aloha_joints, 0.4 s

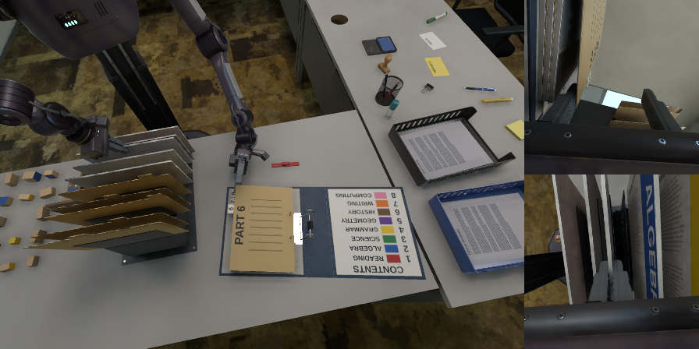R joints 85 55 -98 123 -63 0 89, 376 -110 985, -3 34 -94, 92 -36 -16, 4. L joints 15 20 -32 47 -11 45 -61, 601 144 819, 79 -61 2, 12 18 98, 77. Torso joints 818. Base. Camera 982 62 1616, -41 20 -89, 52 85 -5
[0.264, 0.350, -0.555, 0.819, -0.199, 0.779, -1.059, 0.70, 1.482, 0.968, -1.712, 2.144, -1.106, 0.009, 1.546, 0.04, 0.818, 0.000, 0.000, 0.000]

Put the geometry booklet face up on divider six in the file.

[0.157, 0.459, -0.569, 1.006, -0.250, 0.790, -1.044, 0.34, 1.527, 1.099, -1.581, 2.235, -1.055, 0.122, 1.571, 0.00, 0.818, 0.000, 0.000, 0.000]
